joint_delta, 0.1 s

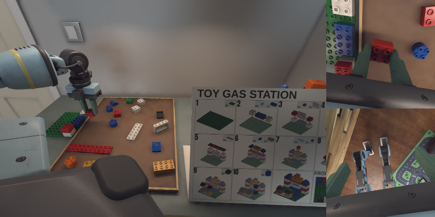R joints 139 39 -79 129 -64 98 -86, 339 -135 178, 0 0 -100, 0 -100 0, 110. L joints 102 119 -73 106 -81 88 34, 239 646 72, -1 -1 -100, 71 -70 0, 30. Torso joints 365. Base. Head 53 34. Camera 182 70 424, 50 66 -57, 80 -60 0

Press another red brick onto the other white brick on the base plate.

R498500499500498499500500 L498484491392490503432470 T501
